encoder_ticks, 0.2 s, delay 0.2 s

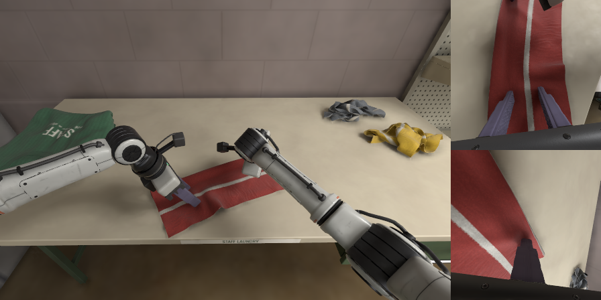R joints 51 3 -48 63 1 -78 -29, 697 -118 838, 63 -24 -74, 70 -26 67, 0. L joints 66 38 -76 92 72 -64 -4, 549 101 838, 25 -35 -90, -82 -57 -1, 50. Torso joints 356. Base. Head 0 40. Camera 154 0 1335, 77 0 -64, 0 -100 0
2632,2079,1505,2763,2057,1156,1721,0,2795,2480,1187,3099,2870,1319,2008,50,356,0,0,2048,2048,2503

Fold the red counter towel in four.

2631,2087,1507,2768,2074,1177,1696,0,2790,2475,1182,3112,2851,1315,2056,50,355,0,0,2048,2048,2502
